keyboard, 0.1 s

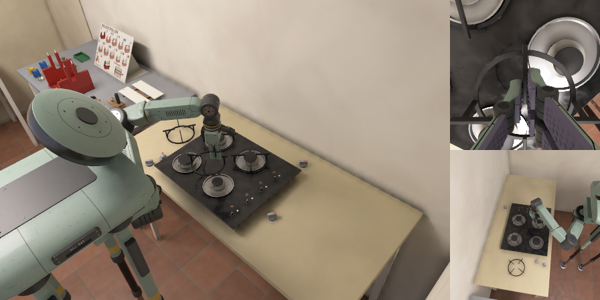R -116 984 1080, -1 100 1, -16 1 -99, 4. Base. Camera 1972, -5 66 75, 100 8 0

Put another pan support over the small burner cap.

> d11 s18 q2 x4
